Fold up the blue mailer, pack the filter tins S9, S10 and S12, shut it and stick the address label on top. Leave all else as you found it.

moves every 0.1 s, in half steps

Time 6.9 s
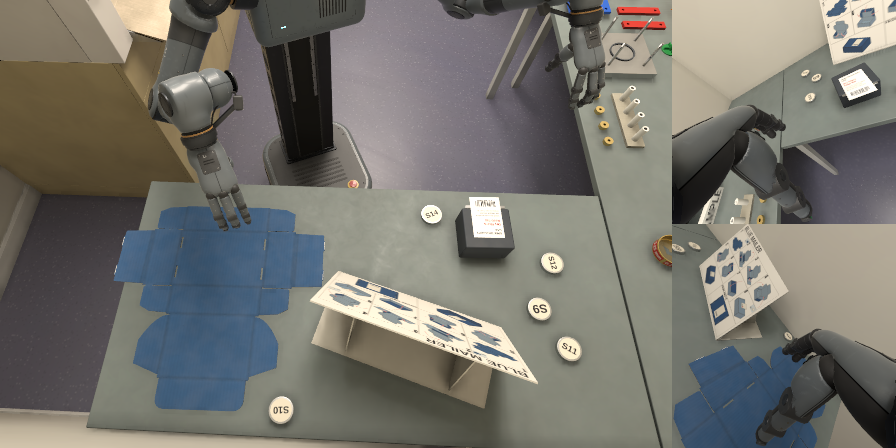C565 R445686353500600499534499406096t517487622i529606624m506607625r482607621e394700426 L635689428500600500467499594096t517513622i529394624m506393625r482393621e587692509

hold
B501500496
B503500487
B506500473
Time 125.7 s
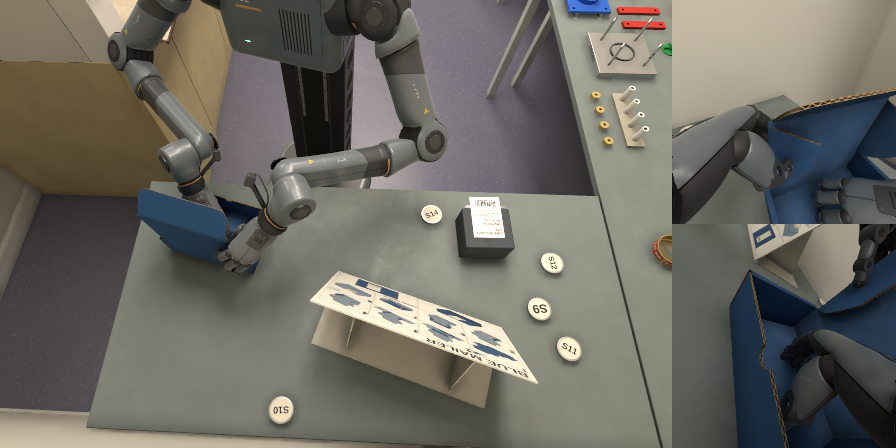C565 R419748363494600493552497415082t515496623i528594625m506594625r483595621e364695464 L437713335442577525539499592011t516462620i525437623m506433623r486432621e549697393

Rt502512501i500495500 L483494497501500503500m500505500r500505500
Rt502511501i500496501 L486498496t502492498i499509498m500505500r500505500
Rt502508501i500497501m500501500 L484498495t502491497r500504500
Rt501507501 L483498494t502490497i499508498m500503499r500504500
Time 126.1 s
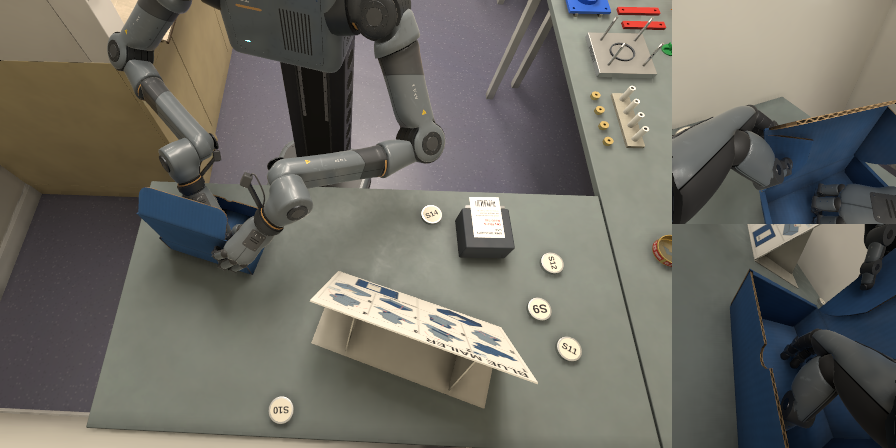C565 R419748363493600493552498414081t516497623i528595625m506593625r483595621e364695464 L435712335441577525539499592004t515460620i525441623m506439623r486438621e547697392

Rt501505501i500498500 Lt503488496i499509497m500503499r500504500
L489500498i499510497
R498528506t502504501 Lm500503500
Ri500499500m500501500 Lm500503499r500504499
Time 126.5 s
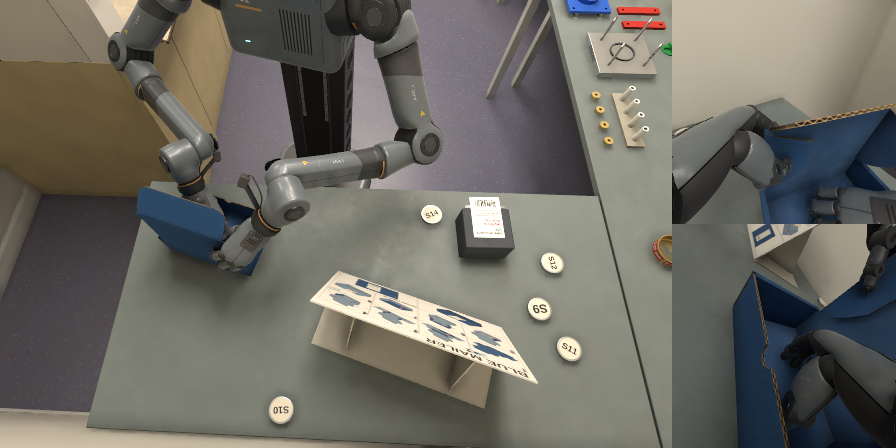C565 R419748363493600493552497414082t515496623i528595624m506594625r483595621e364695463 L434712334441577525539499592002t515460621i525442623m506441623r486441621e546697392

Rt502504501 L501502503t502495498i500504498m500501499r500501499
L510502506t500500499i500499500m500499500r500499500
L518500505500500496500t500501500i500498500m500498500r500498500
L525500497496500491500t500501500i500498500m500498500r500498500
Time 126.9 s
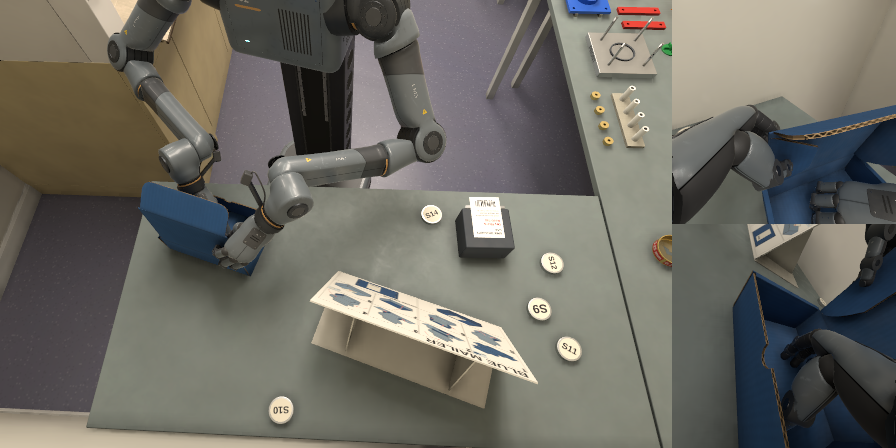C565 R419748363493600493552498414082t515496623i528595624m506595625r483595621e364695463 L436711335442578525539499592008t515463621i525439624m506439623r486439622e548697393

R498512506500498500500 L528502489496500488500t500501500i500498500m500498500r500498500
R500490504500496500500 L526502486496500488500t500502500i500497500m500497500r500496500
R500456500t502502500 L522500483496502491500t501513501i501489500m500489500r499488500e516480489
R499422497t501500500 L521500485497504493500t502522502i502484501m500485501
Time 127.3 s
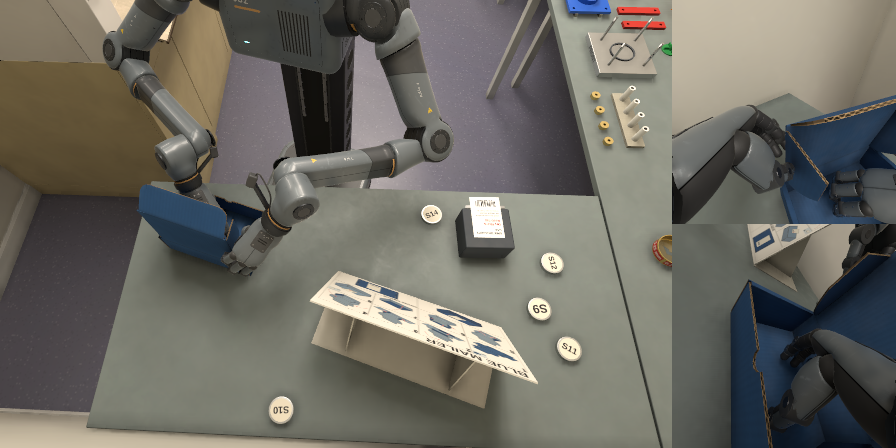C565 R419742363493600494553498415078t517500624i528594624m506595625r483595621e363693463 L442712332449583523540499592023t515471622i526431624m506431623r486432621e551694391

R500408500t500499500 L522500488499504494500t502517502i501488501m500489501r499490500
R500408500 L524500489498504496500t501509501i500495500r499493500
R500436500i500501500 L524500489498504499500
R500474500 L524500489500504500500
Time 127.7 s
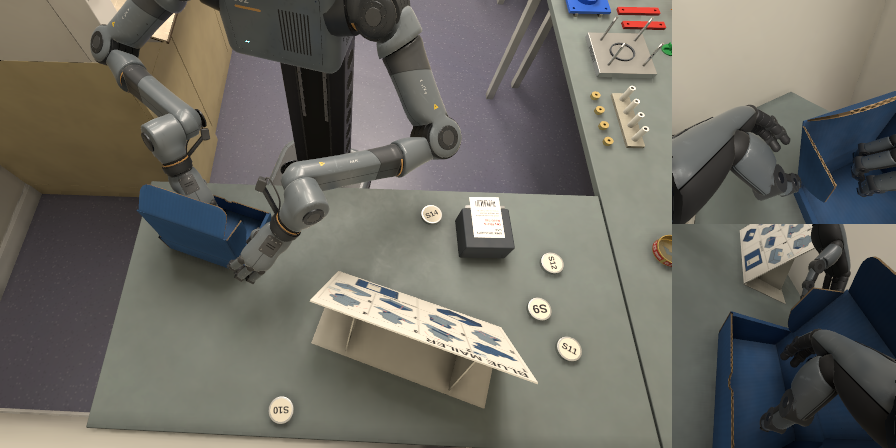C565 R419726363493600493553498415080t517498624i528595625m506595625r483595621e359687461 L447712330451584524543499590045t516484623i526423624m506423624r485423621e555691391

L517500492
hold
hold
R497502501 L499500502500502500500
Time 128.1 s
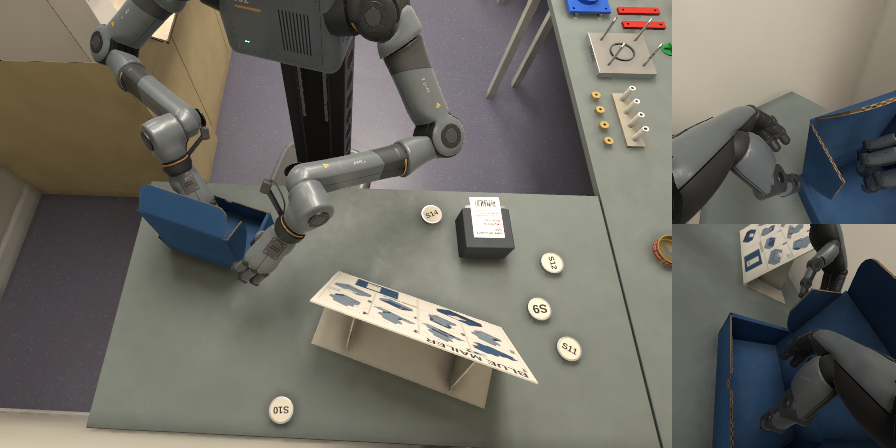C565 R419726363493600493553498415080t517498624i528595625m506595625r483595621e359687460 L449712329451584524543499590045t516484623i526423624m506423624r485423621e556690391

hold
R502498508506498499500t500503500i500496500m500496500r500496500 L507504504497504498500t500502500i500497500m500497500r500497500
R508490536522490495500t500504501i500497501m500499500 L527516517488516493500
R509478558535482494500t500499500i500498500r500499500 L545526531481526488500
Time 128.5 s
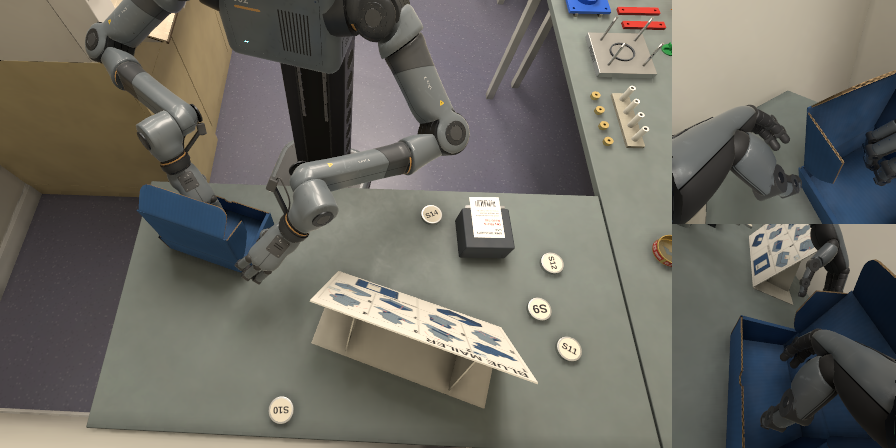C565 R420724369496600504558506418075t517501624i528592625m506593625r483592621e357685460 L453714332457587523551503586049t516485623i527421624m506421624r484420621e559689392

R505462560536478495500t500501500i500499500m500499500r500499500 L554530534482526484500
R495446549531478496500t500510500i500494500m500496500 L557530534485520483500
R480426532520478498500t501520500i499489501m500494500 L560532533488512478500
R469412518512480500500t500499500i500501500m500499500 L564532533490506475500
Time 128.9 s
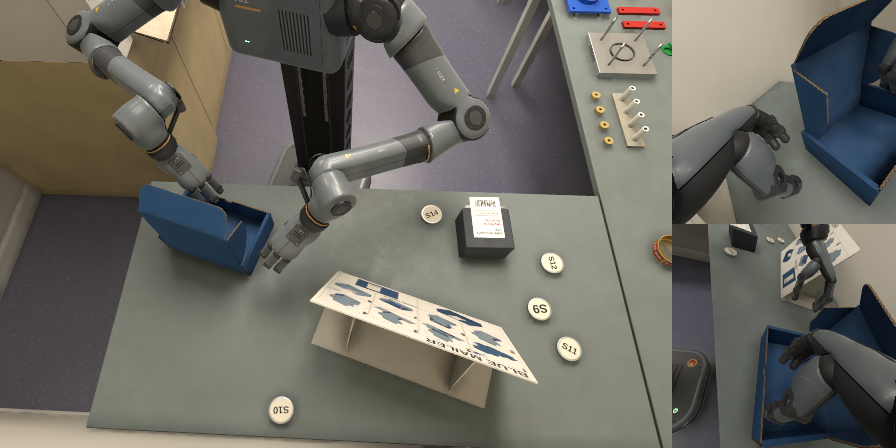C565 R417711379495598521570519431057t517513624i527585625m506589625r483591621e352675457 L466721339473595517562504578049t516486623i527420624m506420624r484420621e570684398

R466406512507484500500t500493499 L566534535491504473500
R466404512506486499500i501506499 L567536536492502471500
R466406512506488499500 L568536534496500469500
R465406511506490499500 L571536531497496467500
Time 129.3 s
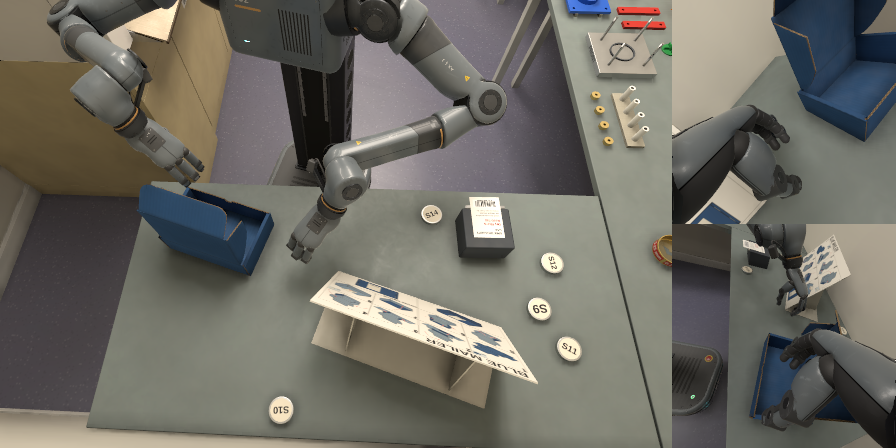C565 R410691381493597524577521439071t517503623i528591625m506590625r483591621e348665456 L482729346495599512562494578049t516486623i527420624m506420624r484420621e578679404

R462406511504490500500 L570538528497494467500
R456414510502492501500 L560534524497494472500
R446436503497496501500 L534518514499496483500
R436462488489502502500 L510504504
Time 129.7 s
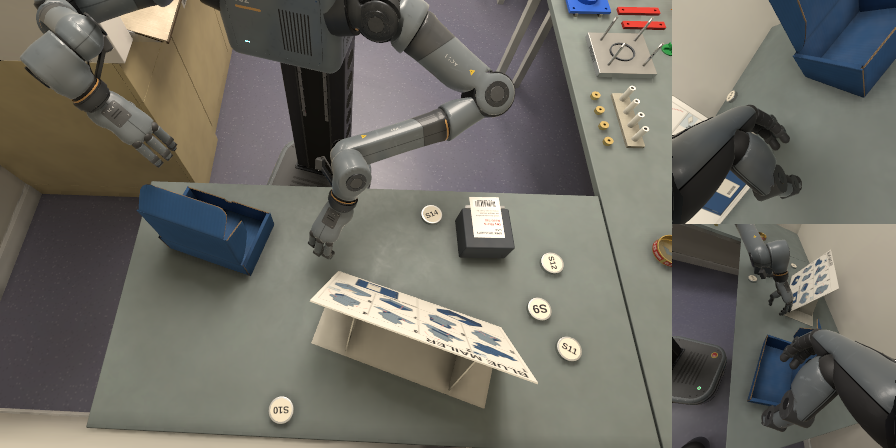C565 R399675383491597523579521443072t517503623i528591625m506591625r483591621e346657456 L493734350511599510558485580049t516486623i527420624m506420624r484420621e582675408

R436488462478508505500
R443504440470512507500
R452510430466516509500 L500500500
R458512428466516509500
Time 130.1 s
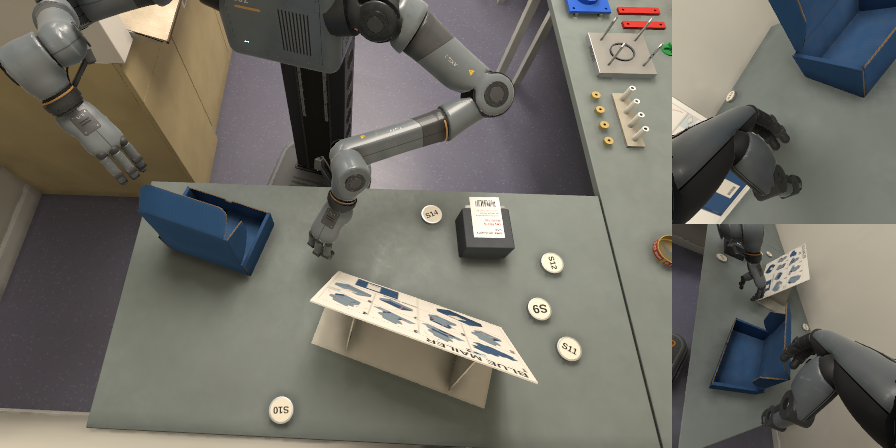C565 R388675371488599504573512433072t517503623i528591625m506591625r483591621e346658460 L493734350511599511558485580049t516486623i527420624m506420624r484420621e582675407

R461518428464518508500
R465520435467516507500
R480512464481508504500
hold
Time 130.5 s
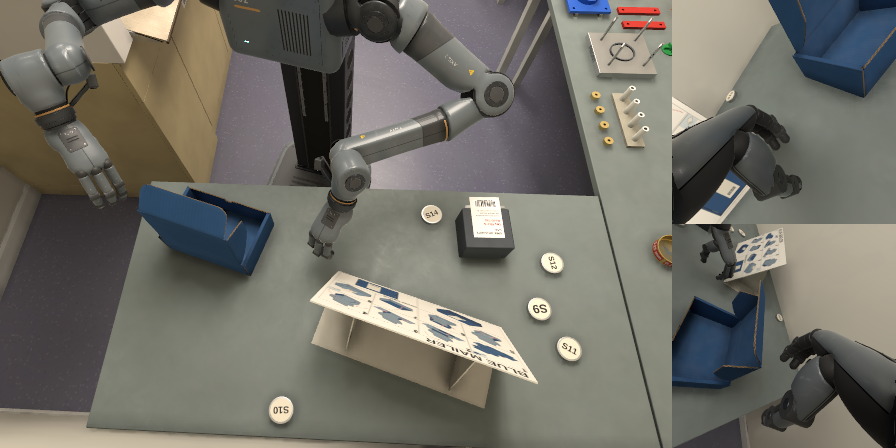C565 R381678357483597485566500425072t517503623i528591625m506591625r483591621e346661461 L493734350511599511558485580049t516486623i527420624m506420624r484420621e582675407

hold
hold
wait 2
L501500503
L501498506
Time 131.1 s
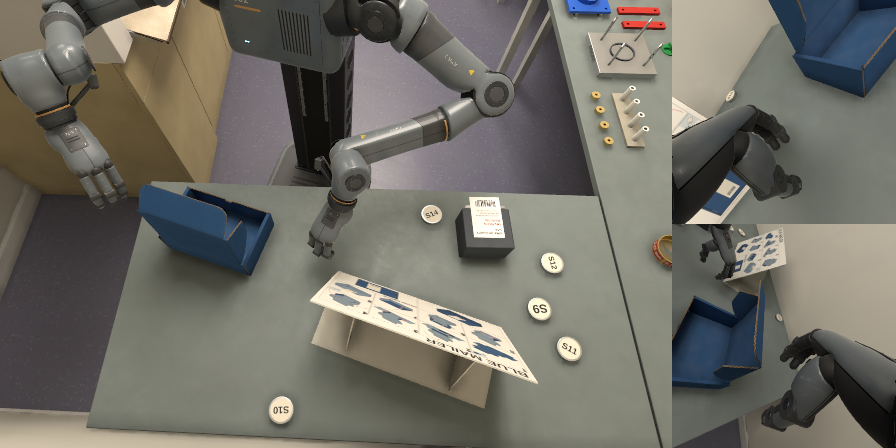C565 R381678357483597485566500425072t517503623i528591625m506591625r483591621e346662461 L493734350511599511558485580049t516486623i527420624m506420624r484420621e582675408

hold
hold
hold
R500498500 L500498500
R500488500e499482502 L500488500e501484498
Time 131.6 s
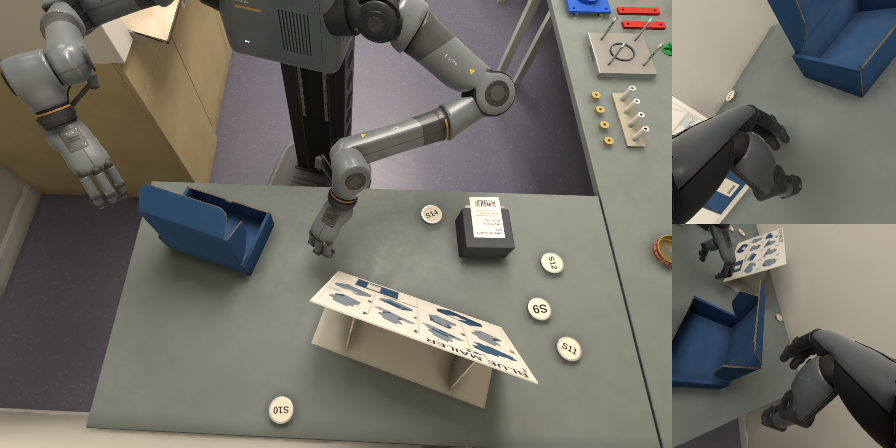C565 R381678358483597485566500425072t517503623i528591625m506591625r483591621e346662461 L493734351511599511558485580049t516486623i527420624m506420624r484420621e582675408

R500472500e499466502 L500472500e501468498
R500458500e500458500 L502458501e500458500
R502448501e498454499 L502450501e503454499
R502448501e499456497 L500450500e501456498
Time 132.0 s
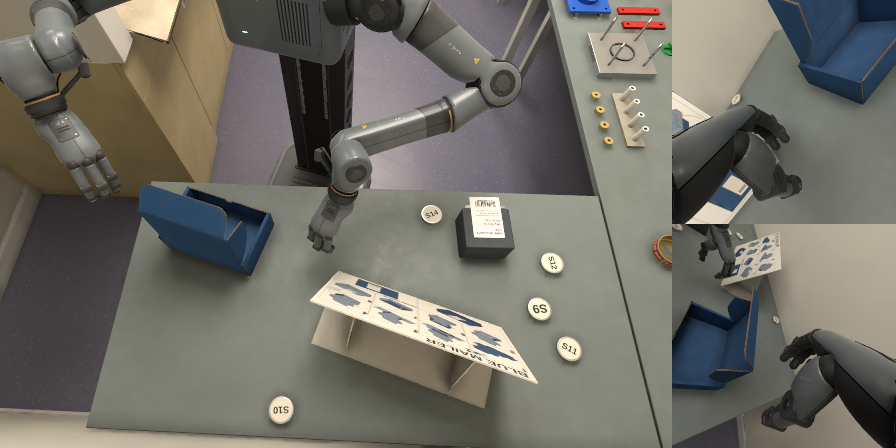C565 R381669357483597485566500425072t517503623i528591625m506591625r483591621e346653461 L494725351511599511558485580049t516486623i527420624m506420624r484420621e582666407

R500458500e500460500 L500456500e500458500
R500460500e500458500 L500460500e500458500
R500462500e499460502 L500462500e500460500
R500470500e501464503 L500470500e499466502
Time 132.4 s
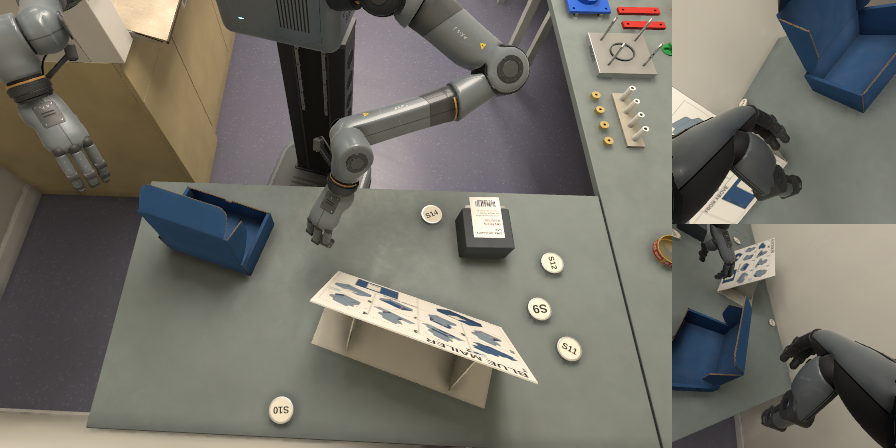C565 R381660358483597485566500425072t517503623i528591625m506591625r483591621e346644461 L493716351511599511558485580049t516486623i527420624m506420624r484420621e582657407

R500486500e501480503 L500486500e498480503
hold
hold
hold
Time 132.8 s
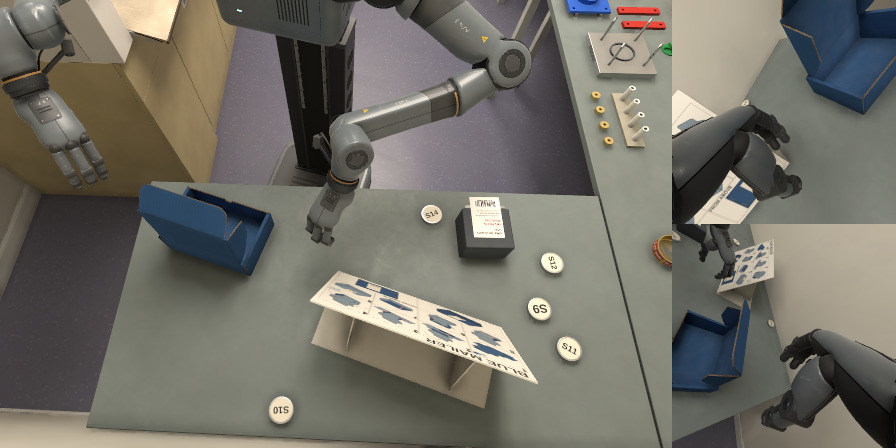C565 R381658357483597485566500425072t517503623i528591625m506591625r483591621e346641461 L493714351511599511558485580049t516486623i527420624m506420624r484420621e582655408

hold
R499498502 B500500501
B504500507
B510500518
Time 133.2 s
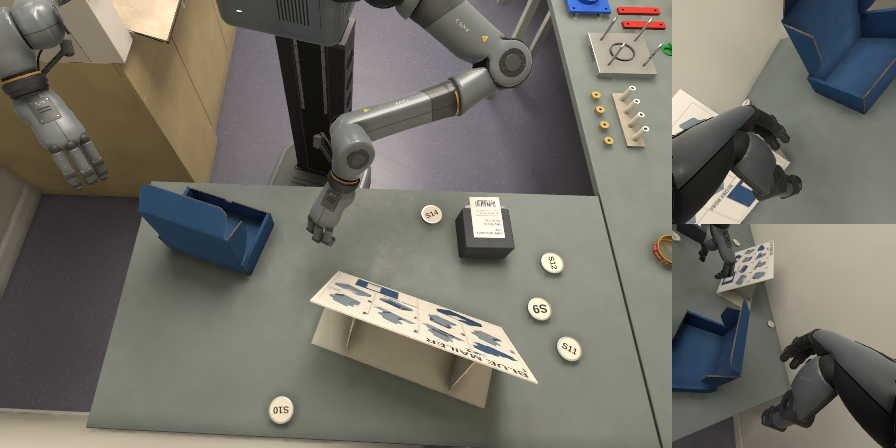C565 R382657356483597484567499426072t517503623i528591625m506591625r483591621e346641460 L495714351511599510557485581049t516486623i527420624m506420624r484420621e582655408

B518501532
R503502492 B526501545
R504502490 B532502555
L503502495 B537502563
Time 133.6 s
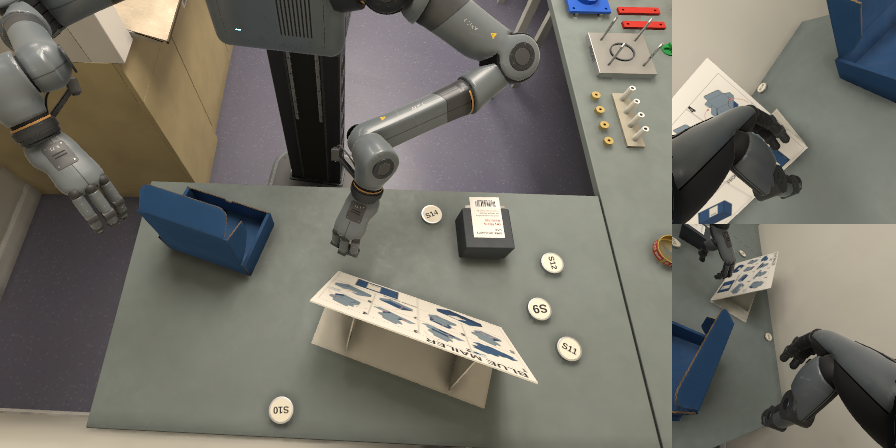C565 R397658331486597482577500436072t517503623i528591625m506591625r483591621e346641433 L509714343510599512544485588049t516486623i527420624m506420624r484420621e587655412

L503500499 B541503569
B543503571
R503500499 B543503573
B542503571
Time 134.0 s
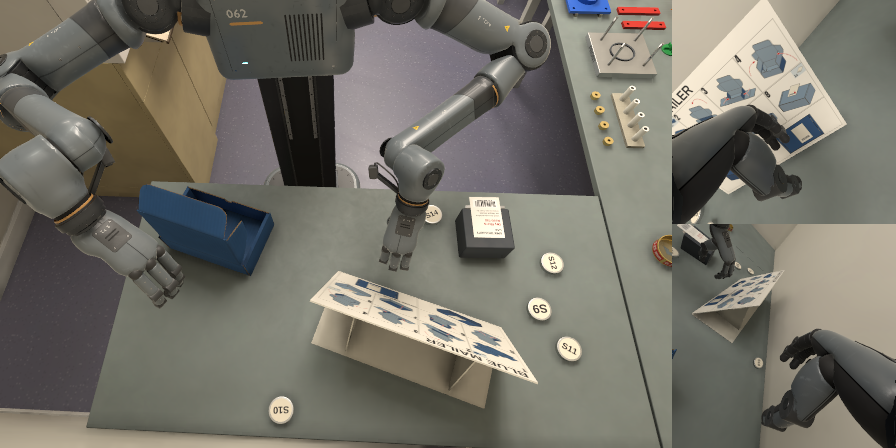C565 R427658299490597480589500455072t517503623i528591625m506591625r483591621e354641388 L533714335507599514524485596049t516486623i527420624m506420624r484420621e594655419

L502500501 B541503568
B537502562
B532502553
B526501543
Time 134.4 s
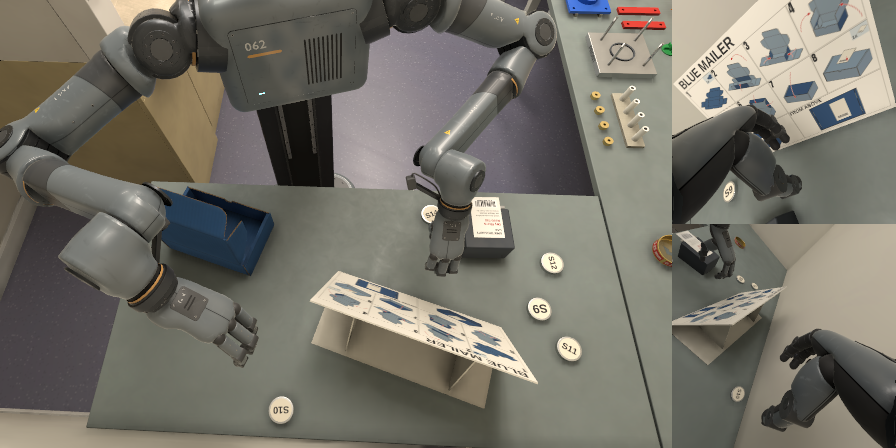C565 R457658277494597478596500472072t517503623i528591625m506591625r483591621e369641349 L555714332504599515506485599049t516486623i527420624m506420624r484420621e598655427

B519501531
R495498504 L496498502 B511501517
hold
R494496506 L496496502
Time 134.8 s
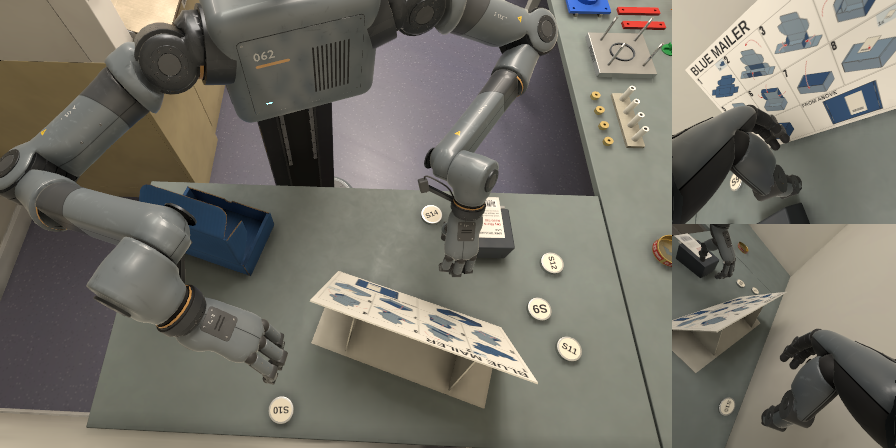C565 R464658273495597478597500476072t517503623i528591625m506591625r483591621e376641338 L559714332503599515501485599049t516486623i527420624m506420624r484420621e599655429

hold
hold
hold
R503542488500496500500 L547514489496490495500t500501500m500499500 B500500500
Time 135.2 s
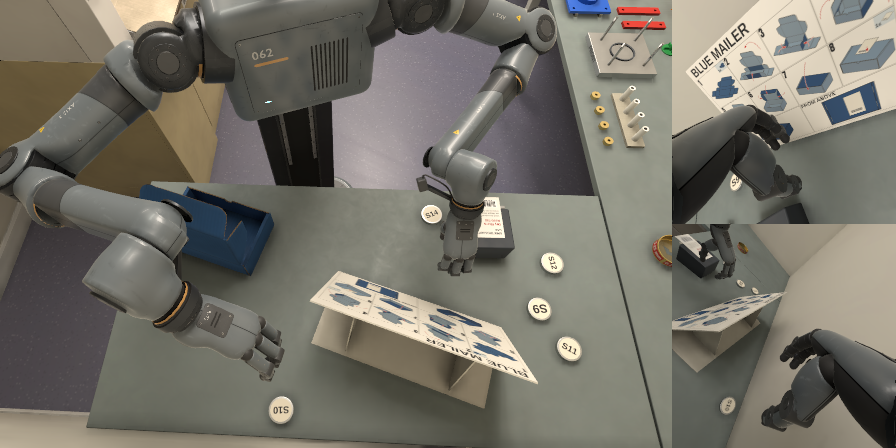C565 R463658273495597477597500476072t517503623i528591625m506591625r483591621e375641338 L560714331503599515501485599049t516486623i527420624m506420624r484420621e599655429

R501582479503492499500 L593526481492482490500t500507500i501494500m500494500r499494500
R501598477503492499500 L608530476490478489500t500512500i501488500m500488500r499488500
R502598478501492498500 L605530472489476491500t501514500i501486500m500487500r499487500
R502598478501492498500 L595528470490476494500m500491500
